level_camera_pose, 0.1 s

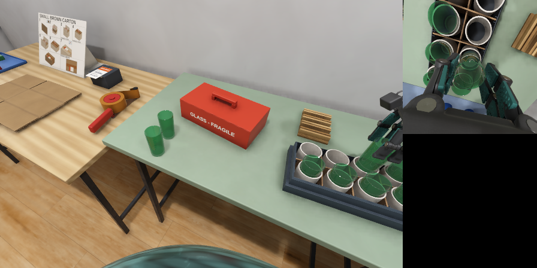R 446 345 308, 1 100 0, 39 0 92, 49. Base. Camera 497, 0 70 71, 100 0 0
R612586327501600500539500592049 B500500500

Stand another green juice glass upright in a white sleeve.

R611594327501600500539500592047
